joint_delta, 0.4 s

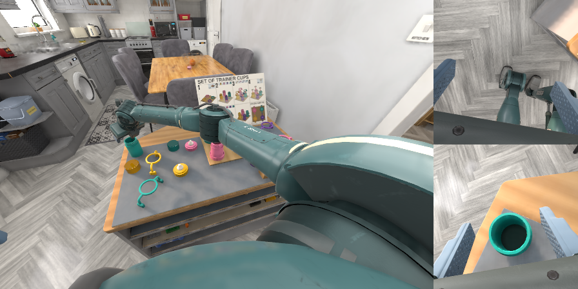R joints 79 8 -81 45 59 -51 29, 739 -58 123, 63 16 -76, 25 -97 0, 76. L joints 108 61 -102 111 -80 91 -125, 419 279 199, -1 1 -100, 11 -99 -1, 110. Torso joints 296. Base. Head -38 41. Camera 95 -52 512, 59 -47 -66, -62 -78 0

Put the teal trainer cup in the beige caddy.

R454477499448481553487500 B500500500 E501500
